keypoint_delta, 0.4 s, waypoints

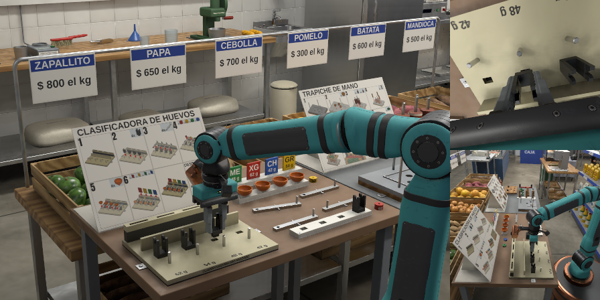R -25 711 1472, 0 100 0, -83 0 -56, 30. Camera 767, 0 32 95, 100 0 0

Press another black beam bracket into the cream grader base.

R499516500490500494508500506
